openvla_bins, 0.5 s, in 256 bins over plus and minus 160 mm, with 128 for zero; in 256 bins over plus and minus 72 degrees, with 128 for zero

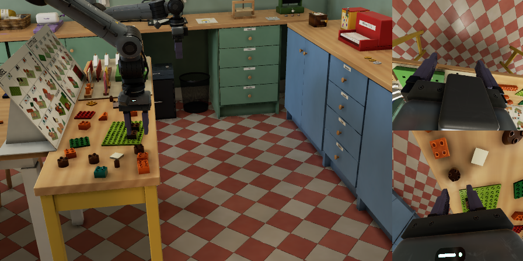R -184 -2 1432, 4 92 40, -100 3 2, 43. L -79 -349 2046, 4 92 40, 9 40 -91, 94. Base. Camera 1389, -4 -92 -40

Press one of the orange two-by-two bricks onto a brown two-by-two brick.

143 166 74 128 127 128 116 128 128 128 128 128 128 255 128 128 128
